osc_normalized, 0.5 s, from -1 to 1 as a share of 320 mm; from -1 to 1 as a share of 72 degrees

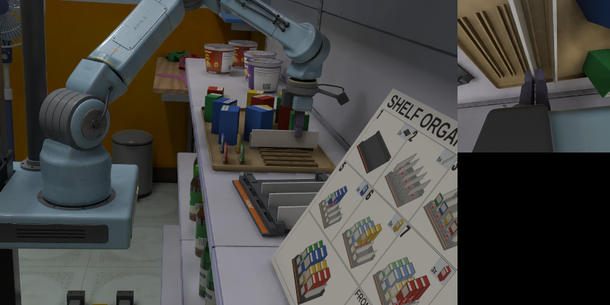R 549 37 61, 0 0 -100, 0 100 0, 3. Base. Camera 251 -1194 413, 11 94 -31, 99 -10 6

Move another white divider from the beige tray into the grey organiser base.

[-0.036, -0.295, 0.057, 0.001, -0.002, 0.031, 1.00, 0.000, 0.000, 0.000]
